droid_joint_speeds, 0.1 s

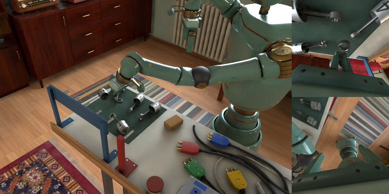R joints 134 5 -96 88 -90 107 -133, 406 56 1139, 0 0 -100, 0 -100 0, 110. L joints 76 -8 15 46 21 -101 173, 742 211 955, 45 -10 -89, 52 84 17, 11. Torso joints 283. Camera 648 1024 1606, -6 -78 -62, -100 5 3

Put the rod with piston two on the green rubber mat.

[0.00, 0.00, 0.00, 0.00, 0.00, 0.00, 0.00, 0.00, -0.16, 0.04, -0.08, -0.15, -0.08, 0.39, -0.13, 1.00, 0.000]
